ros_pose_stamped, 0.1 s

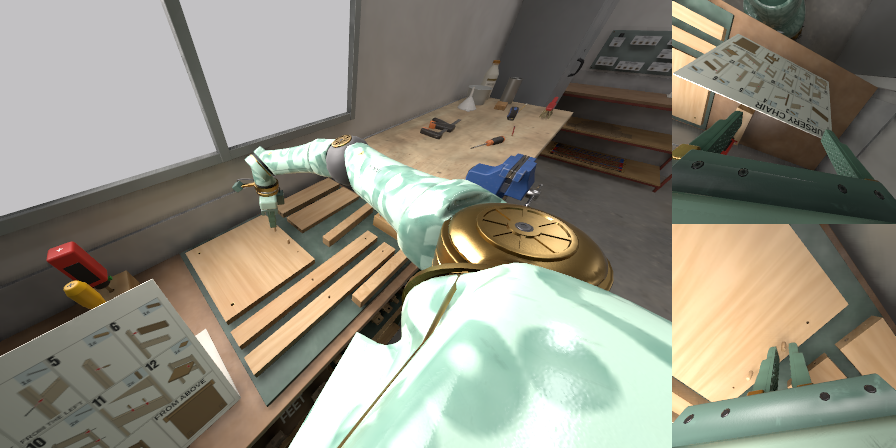R 615 -414 75, 4 4 -100, 73 -68 0, 15. L 494 176 402, 0 0 -100, 0 100 0, 110. Base. Head -56 42. Camera 127 -69 574, 41 -61 -67, -83 -56 0
right_pose: {position: {x: 0.6148, y: -0.4143, z: 0.0748}, orientation: {x: -0.916, y: -0.400, z: -0.027, w: 0.010}}
right_gripper: {position: 0.0153}
left_pose: {position: {x: 0.4943, y: 0.1764, z: 0.4021}, orientation: {x: 0.000, y: 1.000, z: -0.001, w: 0.001}}
left_gripper: {position: 0.1100}
base: {forward: 0.0000, left: 0.0000, turn_left: 0.000}
head: {pan: -0.977, tilt: 0.739}

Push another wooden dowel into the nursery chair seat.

right_pose: {position: {x: 0.6143, y: -0.4142, z: 0.0746}, orientation: {x: -0.916, y: -0.400, z: -0.027, w: 0.011}}
left_pose: {position: {x: 0.4944, y: 0.1763, z: 0.4019}, orientation: {x: 0.000, y: 1.000, z: 0.000, w: 0.001}}
